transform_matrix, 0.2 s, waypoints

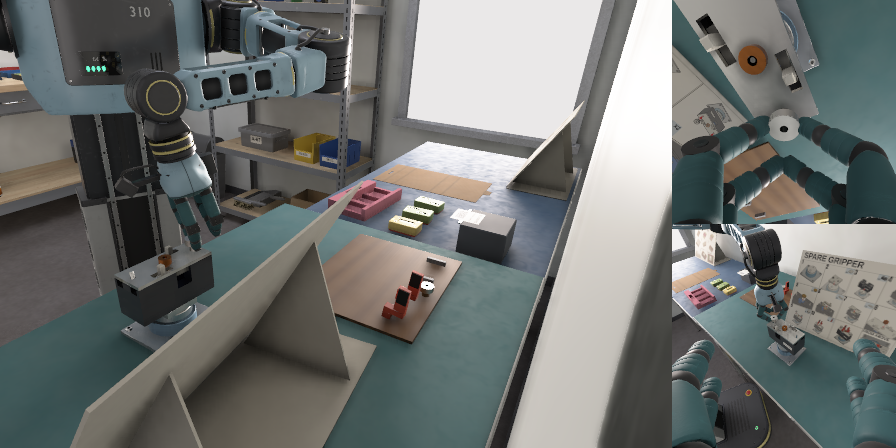R 325 -302 352, 30 83 -48, 93 -37 -6, 112, tips 19 -66 131, 19 66 131, -19 66 131, -19 -66 131. L 398 28 139, 4 20 -98, -100 5 -3, 18, tips 18 17 129, 19 -17 131, -19 -5 126, -19 5 126. Base. Camera 1032 -160 460, -74 52 -42, 56 83 4
right matrix: 0.225 0.927 0.298 0.325 0.425 -0.369 0.827 -0.302 0.877 -0.059 -0.477 0.352; gripper: 0.112; thumb: 0.019 -0.066 0.131; index: 0.019 0.066 0.131; middle: -0.019 0.066 0.131; ring: -0.019 -0.066 0.131
left matrix: -0.043 -0.998 0.037 0.398 -0.978 0.049 0.201 0.028 -0.202 -0.028 -0.979 0.139; gripper: 0.018; thumb: 0.018 0.017 0.129; index: 0.019 -0.017 0.131; middle: -0.019 -0.005 0.126; ring: -0.019 0.005 0.126
base: 0.000 0.000 0.000

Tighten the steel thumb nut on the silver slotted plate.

right matrix: 0.226 0.927 0.298 0.325 0.424 -0.369 0.827 -0.302 0.877 -0.060 -0.476 0.352
left matrix: -0.278 -0.957 0.084 0.402 -0.939 0.289 0.187 0.027 -0.203 -0.027 -0.979 0.140; gripper: 0.003; thumb: 0.018 -0.009 0.117; index: 0.019 0.021 0.107; middle: -0.019 0.018 0.110; ring: -0.019 -0.019 0.110
